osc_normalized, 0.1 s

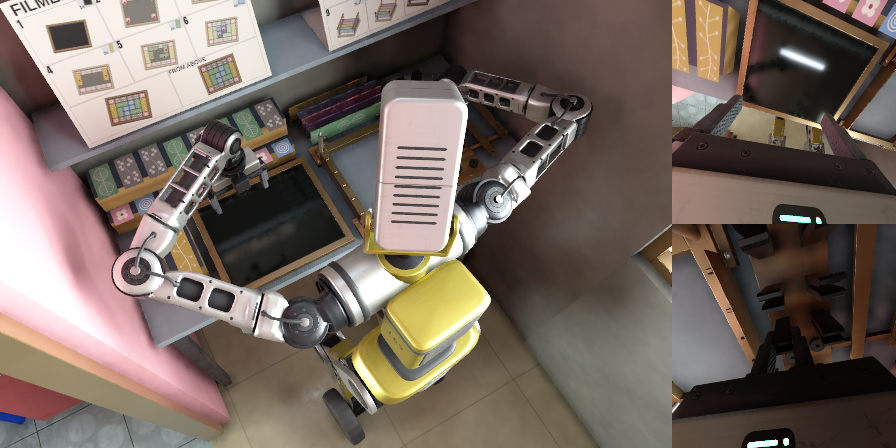R 370 -423 882, 0 -1 -100, -11 -99 1, 21. L 403 167 1053, 0 0 -100, 0 -100 0, 110. Base. Camera -214 311 2049, 39 -25 -89, -56 -83 -1

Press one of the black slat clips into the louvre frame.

[-0.001, 0.014, 0.069, 0.000, 0.000, 0.000, 1.00, 0.000, 0.000, 0.000, 0.000, 0.000, 0.000, -1.00, 0.000, 0.000, 0.000]
